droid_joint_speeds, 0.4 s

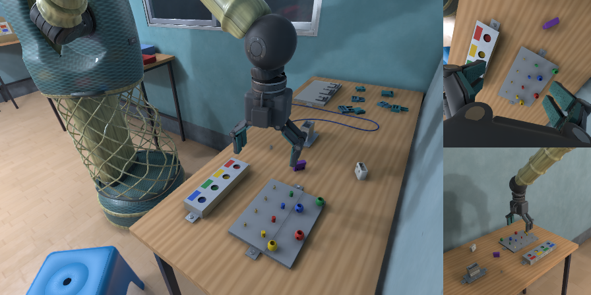R joints 126 19 -16 72 3 -52 76, 851 -574 137, 1 0 -100, 98 -21 1, 112. Torso joints 589. Camera 888 -1018 465, -25 78 -57, 96 25 -7

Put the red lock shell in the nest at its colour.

[-0.17, 0.10, 0.01, -0.38, 0.00, -0.21, -0.06, 0.36, 0.000]
